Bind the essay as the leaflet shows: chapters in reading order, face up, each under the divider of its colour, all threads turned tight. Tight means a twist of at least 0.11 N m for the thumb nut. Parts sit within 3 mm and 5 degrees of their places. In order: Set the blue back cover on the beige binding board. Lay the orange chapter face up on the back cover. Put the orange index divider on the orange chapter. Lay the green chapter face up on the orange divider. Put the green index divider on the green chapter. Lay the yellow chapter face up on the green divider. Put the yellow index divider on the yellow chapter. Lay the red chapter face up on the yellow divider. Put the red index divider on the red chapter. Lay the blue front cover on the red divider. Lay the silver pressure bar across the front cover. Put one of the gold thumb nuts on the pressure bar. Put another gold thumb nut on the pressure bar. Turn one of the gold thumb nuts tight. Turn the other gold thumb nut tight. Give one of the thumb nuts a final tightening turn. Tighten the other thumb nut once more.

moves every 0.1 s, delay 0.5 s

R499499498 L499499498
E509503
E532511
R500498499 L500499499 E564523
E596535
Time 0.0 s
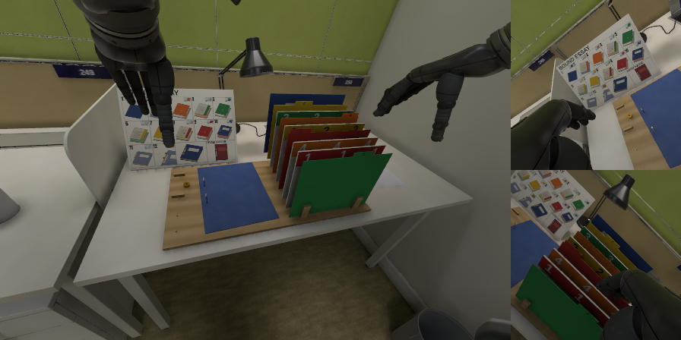C538 R577530338500600500457500590096t515488623i521606624m504606625r487607622l472604602e625536276 L464533320500600500543500410096t515512623i521394624m504394625r487393622l472396602e414506250 E474527

E622544
E635548
E636548
E622543
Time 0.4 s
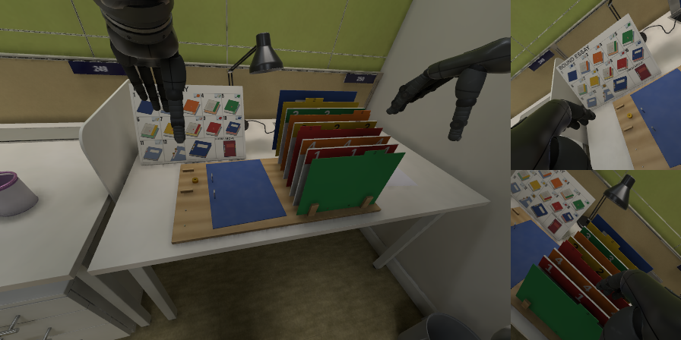C541 R589529329500600500467500594096t515488623i521606624m504606625r487607622l472604602e629535262 L475532324500600500533500406096t515512623i521394624m504394625r487393622l472396602e418505260 E481529

E595534
E560522
hold
hold
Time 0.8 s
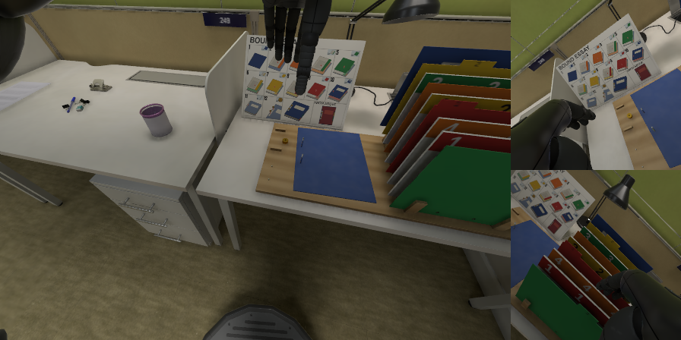C554 R632524262500600500527500596096t515488623i521606624m504606625r487607622l472604602e627530183 L536527323500600500473500404096t515512623i521394624m504394625r487393622l472396602e452500303 E516542

hold
hold
hold
hold
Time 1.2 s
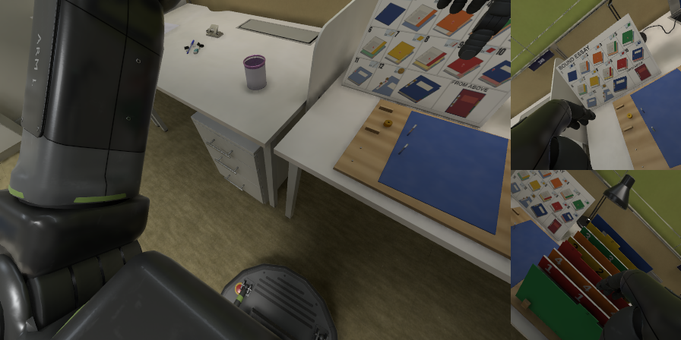C557 R636523228500600500551500586096t515488623i521606624m504606625r487607622l472604602e611529154 L559526312500600500449500414096t515512623i521394624m504394625r487393622l472396602e473499314 E531547

L498498500
R498495499 L498495499e503502501
R497488498e497489495 L497488498e505502502
R497481498501500499500e494478492 L497481497501500499500e506497501
R497476498e492470490 L497475497e506492498
R497471498e491464491 L498472498e507490496
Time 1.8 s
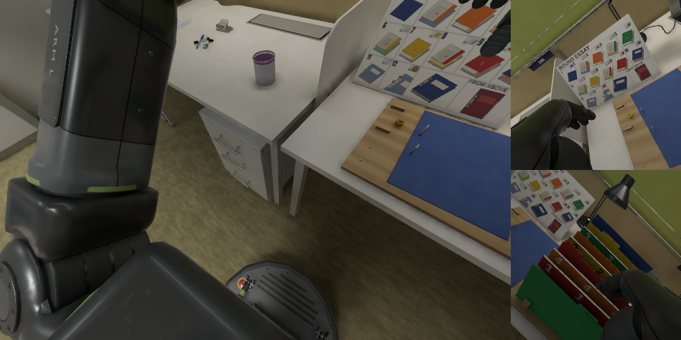C558 R636523227500600500552500586096t515488623i521606624m504606625r487607622l472604602e610528153 L560526311500600500448500414096t515512623i521394624m504394625r487393622l472396602e474499315 E532548

R499472499e491464493 L499473500e507489495
R499476501e493468494 L499476501e505488495
R499479501e494472494 L499479501e503487495
R499479500e495474495 L499480500e503487495
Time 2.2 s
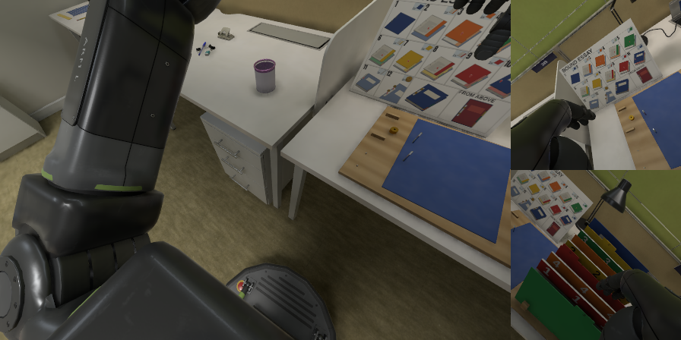C556 R638523229500600501552499585096t515488623i521606624m504606625r487607622l472604602e610527153 L562526314501600501448501415096t515512623i521394624m504394625r487393622l472396602e478505319 E532548

R499480500e496475495 L499481500e503487495
R499479500e496473495 L499480501e503487495
R499477501e496472496 L499479501e504486495
R499478501e496473497 L499479500e504487495
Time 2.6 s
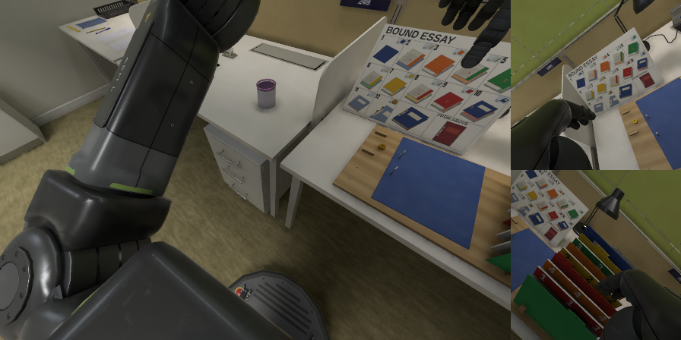C553 R642524234500600500552500585096t515488623i521606624m504606625r487607622l472604602e609524156 L566527320500600501448501415096t515512623i521394624m504394625r487393622l472396602e484512323 E532548

R499480501e497476497 L499481501e505489496
R499481501e497476497 L499481502e506490496
R499482502500500500500e498477498 L499483501e506492496
R499488501e500482498 L499489501499500500500e507496498
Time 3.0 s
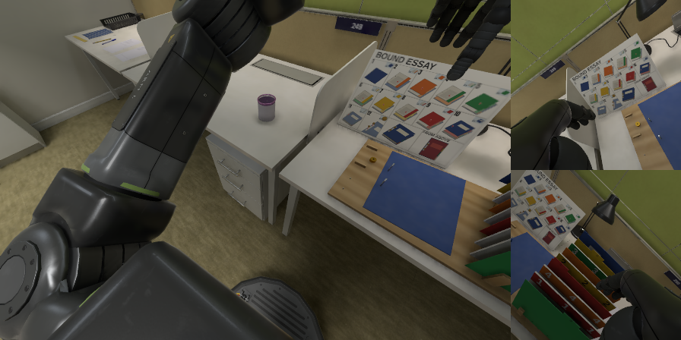C552 R644526238500600501553499585096t515488623i521606624m504606625r487607622l472604602e610522158 L569529324500600501448501415096t515512623i521394624m504394625r487393622l472396602e488516325 E532548

R499495501e501492499 L500496501e507503499
R499498501500500500500e501499500 Le506505499
hold
R499497500
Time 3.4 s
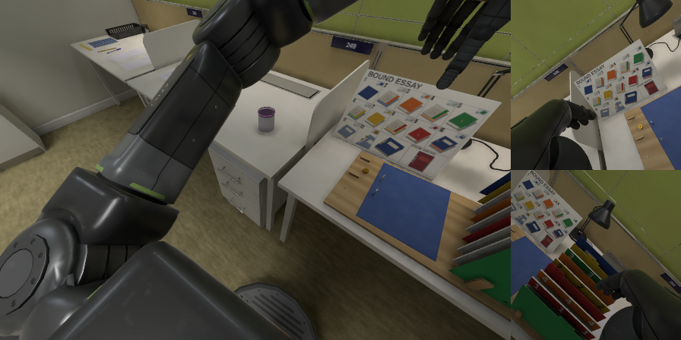C550 R646527242500600500553500585096t515488623i521606624m504606625r487607622l472604602e610520160 L571530328500600501448501415096t515512623i521394624m504394625r487393622l472396602e492521327 E532548

hold
hold
B502500495
B505500485
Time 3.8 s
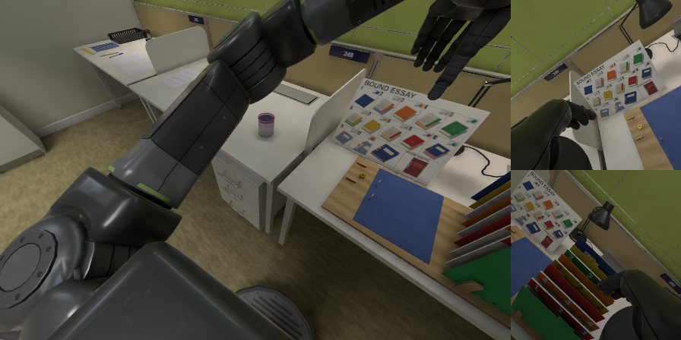C550 R647530243500600500553500585096t515488623i521606624m504606625r487607622l472604602e611521160 L572533329500600500447500415096t515512623i521394624m504394625r487393622l472396602e494526328 E532548

B509501472
B512501461
B515501451
B518500442
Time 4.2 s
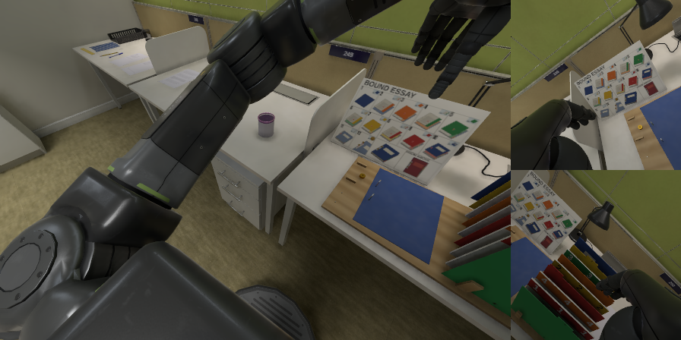C550 R647529243500600500553500585096t515488623i521606624m504606625r487607622l472604602e611521161 L572533329500600500447500415096t515512623i521394624m504394625r487393622l472396602e494526328 E532548

B521500435
B522501430
B523501426
B524500424
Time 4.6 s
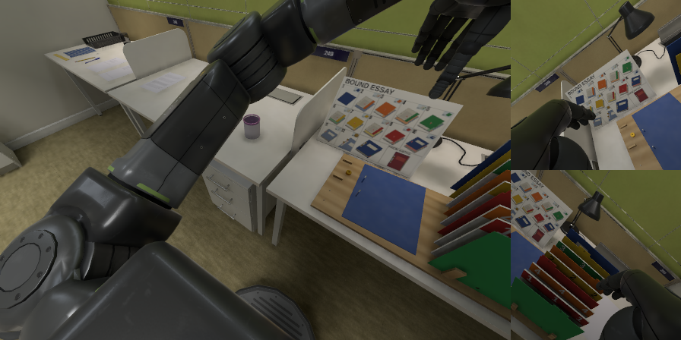C550 R647529243500600500553500585096t515488623i521606624m504606625r487607622l472604602e611521161 L572533329500600500447500415096t515512623i521394624m504394625r487393622l472396602e494526328 E532548

B525500423
L499499500 B524500424
B522501428
B521501434
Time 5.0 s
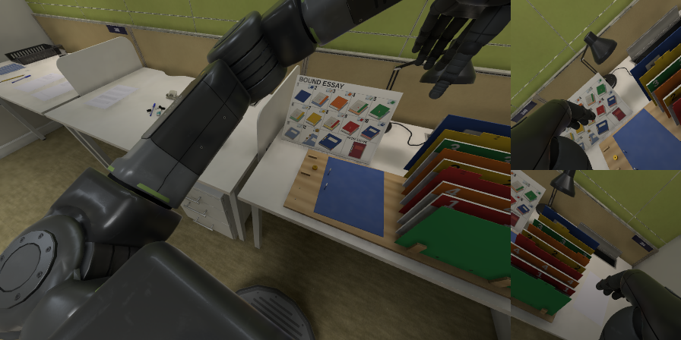C550 R647529243500600500553500585096t515488623i521606624m504606625r487607622l472604602e612521162 L572533329500600500447500415096t515512623i521394624m504394625r487393622l472396602e491526326 E532548

B518500443
B516500451
B512501460
B509501471
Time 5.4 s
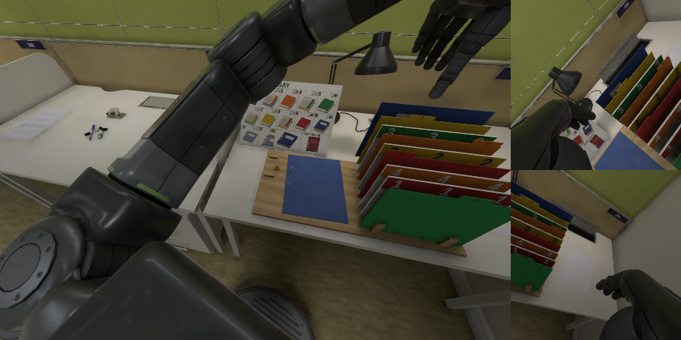C550 R647530243500600500553500585096t515488623i521606624m504606625r487607622l472604602e612521162 L572533329500600500447500415096t515512623i521394624m504394625r487393622l472396602e491526326 E532548

B505500483
L497499499500500500500
L498499499
hold
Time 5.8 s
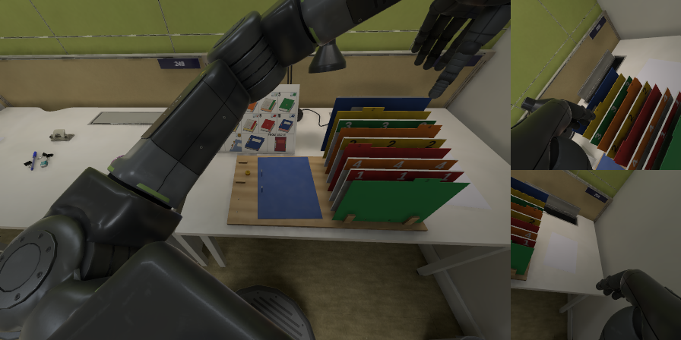C550 R647530243500600500553500585096t515488623i521606624m504606625r487607622l472604602e611521161 L572533329500600500447500415096t515512623i521394624m504394625r487393622l472396602e492526327 E532548

hold
hold
hold
Lr500504501
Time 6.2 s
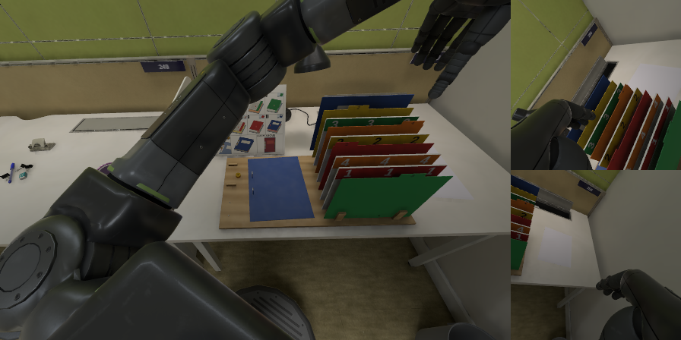C550 R647529243500600500553500585096t515488623i521606624m504606625r487607622l472604602e611521160 L572533329500600500447500415096t515512623i521394624m504394625r487393622l472396602e494526328 E532548

Li501500500m501500500r500524499l501512505
Li502500500m502500500r501558481l504543504
Li502500500r502559455l507562480
Lr503536450l505549456
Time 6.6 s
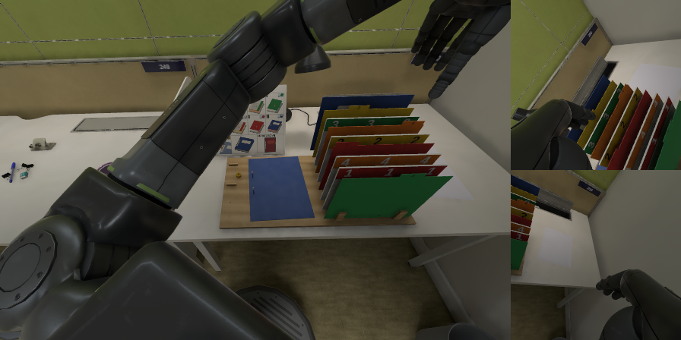C550 R647529243500600500553500585096t515488623i521606624m504606625r487607622l472604602e611521160 L572533329500600500447500415096t515512623i521394624m504394625r487393622l472396602e494526328 E532548

Lr501510469l503521458
Lr501501490l500501477
Lr500500498l501500495
L496501501i500502501r500499495l501499497
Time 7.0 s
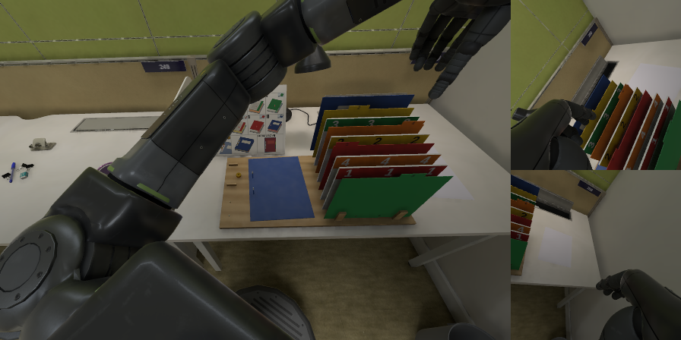C550 R647529243500600500553500585096t515488623i521606624m504606625r487607622l472604602e611521160 L572533329500600500447500415096t515512623i523395624m506394625r488451601l476441604e494526328 E532548

L490509502501499502500t500495501i500505501m500503500l501500497e493498504
L483517504501497504500t500497501l500499498e485498508
L476523506502496505500t500496501m500505500e480496510
L472528507502496506500t500491502i500503501r500500499l500500499e475495511
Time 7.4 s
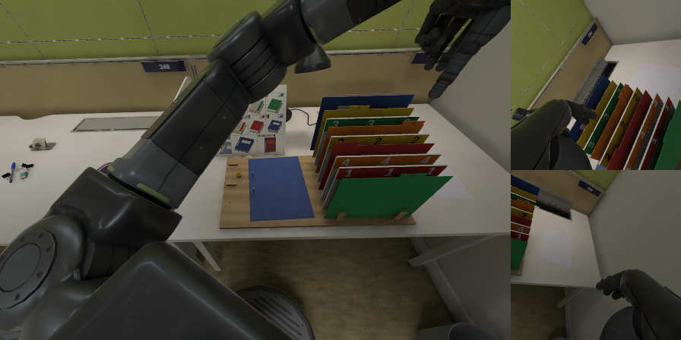C550 R647529243500600500553500585096t515488623i521606624m504606625r487607622l472604602e611521160 L572533329500600500447500415096t515512623i523394624m506394625r490460570l479462562e494526328 E532548

L471530507502496507500t500498500i501500500m500501500r500501500l500500499e474492509
L471529507502496507500t500496500i501504500m500505500r500500501l501500500e475491507
L471530508502496507500t500498499r500500501l500500501e478491505
L471530508502495507500t500496500i500504500m500505500e478491504
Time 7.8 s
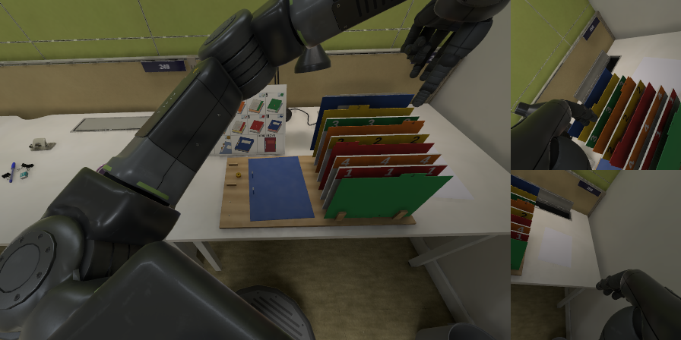C550 R647529243500600500553500585096t515488623i521606624m504606625r487607622l472604602e611521160 L566539330495600502451499413095t515509624i523400625m506397625r490460566l479461560e488525331 E532548

L471530507502495507500t500496500i500504500m500505500e480490502
L470530507502495507500t500495500i500504500m500505500e480487500
L471530508502496507500i500504500m501505500e484487498
L471530508502496507500t500496500i500504500m501505500e486495501
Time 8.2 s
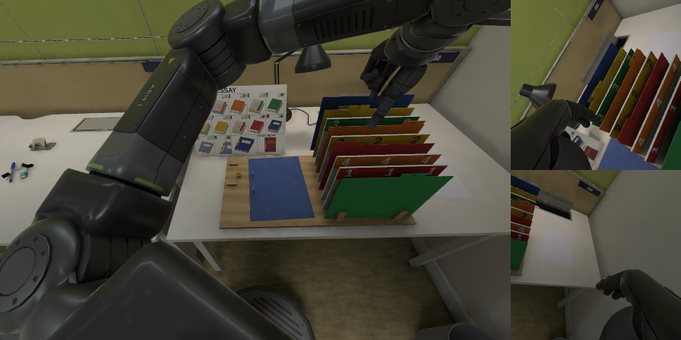C550 R647529243500600500553500585096t515488623i521606624m504606625r487607622l472604602e611521160 L552555334483598505457497410083t515502625i524404626m506403625r490460567l479461560e476522335 E532548

L472530508502496507500t500496500i500504500m500505500e491505504
L472530508503495507500t500496500i500504500m500505500e491507505
L472531508503495507500t500496500i500504500m500505500e494500501
L471531508502496507500t500496500i500504500m500505500e493500501
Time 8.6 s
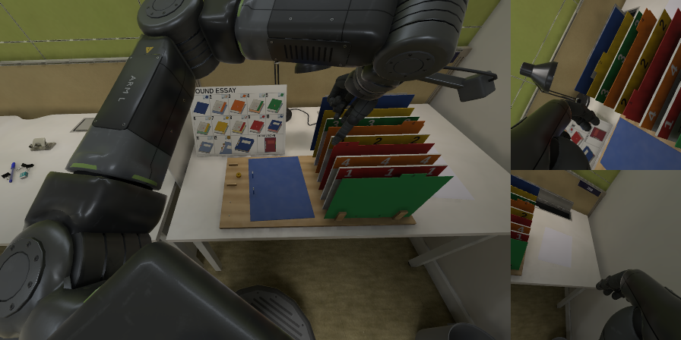C550 R647529243500600500553500585096t515488623i521606624m504606625r487607622l472604602e611521160 L541566337474596506463496407074t515497625i524408626m506408625r490460567l478461560e468517335 E532548

L471530507502496506500t500496500i500504500m500505500
L471531507502496507500t500496500i500504500m500505500
L471530508503495507500t500496500i500504500m500505500
L471531509503495507500t500496500i500505500m500505500
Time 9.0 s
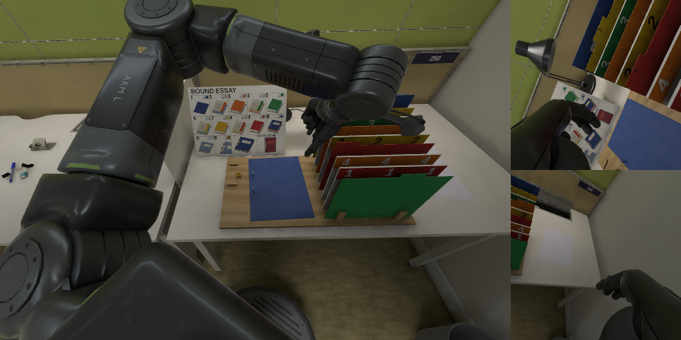C550 R647529243500600500553500585096t515488623i521606624m504606625r487607622l472604602e611521160 L528580340464593508470496405064t515493625i524413626m506415625r490460567l478461560e464519336 E532548

L471531508502496507500t500496500i500505500m500504500
L472531508502496507500t500496500i500505500m500505500e498513504
L472531508503496507500t500496500i500506500m500504500
L472532507503496506500t500496500i500506500m500505500
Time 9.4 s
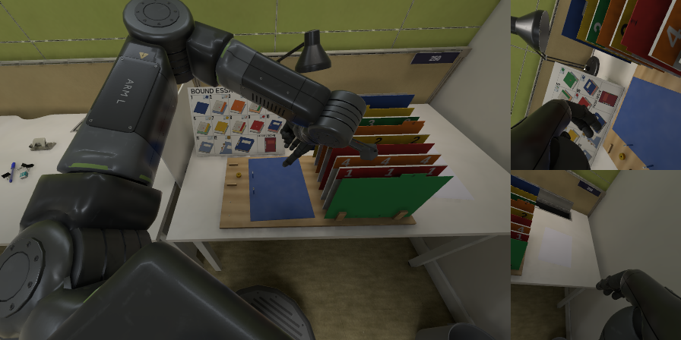C550 R647529243500600500553500585096t515488623i521606624m504606625r487607622l472604602e611521160 L516593343454589508476497403053t515488625i524418626m506421625r490460567l478461560e461523339 E532548

L475533506502496505500t500496500i500506500m500504500
L480537505501497504500t500493500i500506500m500505500
L488541504501498503500t500495500i500505500m500504500e510524503
L493543502501499502500t500495500i500505500m500505500
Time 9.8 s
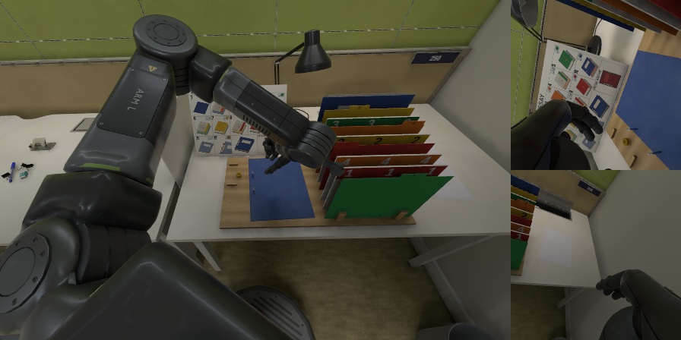C550 R647529243500600500553500585096t515488623i521606624m504606625r487607622l472604602e611521160 L504607346445583508483498402042t515483625i524425626m506427625r490460567l479461560e459529341 E532548

L497537501t500495500m500503500
L499528500t500495500
L499515500t500494499i500503499m500503499r500500499l500500499
Lt500498500i500500499m500501500
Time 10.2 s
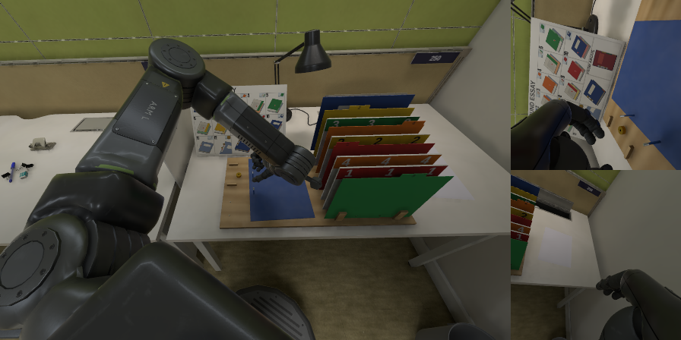C550 R647529243500600500553500585096t515488623i521606624m504606625r487607622l472604602e611521160 L495625348439579507488500401028t515476625i524433626m506433625r490460567l479461560e460539343 E532548

Li500499500
L499499500m500499500l501500500
Lm500499500
hold
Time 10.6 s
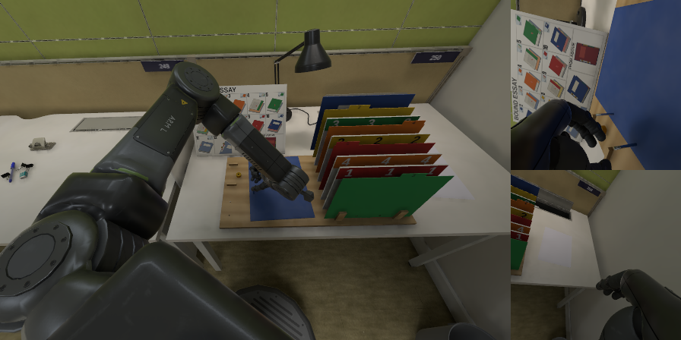C550 R647529243500600500553500585096t515488623i521606624m504606625r487607622l472604602e611521160 L494635348438578507488500401020t516471624i524436625m506436625r490460566l478461560e463547343 E532548

L499499501
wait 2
L499504500t500498500i500501500m500501500
L499510500t500496499i500502500
L499514500t500491498i499504499m500504499r500499498l500500499
L499515500t500498500i500501500m500501500r500499500l500500501e506508499
L498514498t500496499i500502499m500502499r500500499l500500499
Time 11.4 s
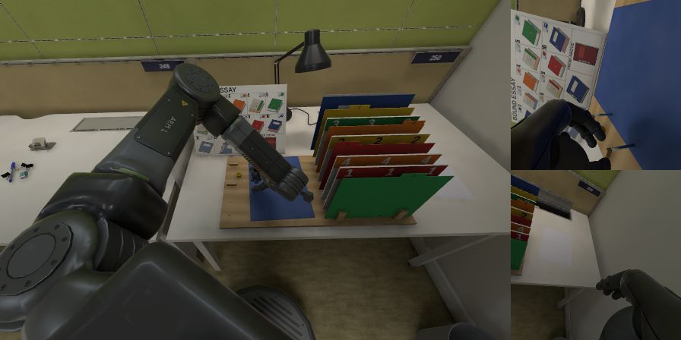C550 R647529243500600500553500585096t515488623i521606624m504606625r487607622l472604602e611521160 L494635349439579508488500401020t515471625i524435625m506436625r490460566l479461559e463547343 E532548

L498510495t499503501i500501501m500500501r500500501l500500501
L498506489
L498502485r500500501
L498501480
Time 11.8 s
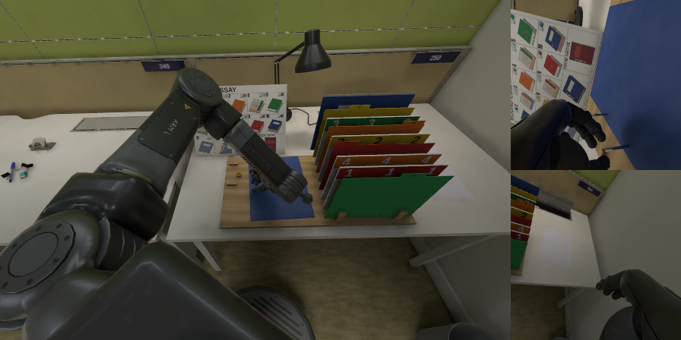C550 R647529243500600500553500585096t515488623i521606624m504606625r487607622l472604602e611521160 L494640349439579507488500401011t516464623i523438625m506438625r490459565l479461559e464551343 E532548

L497500477t500501500i500500499
L497500476
L497499476m500501499e509504498
L497499476e511505497
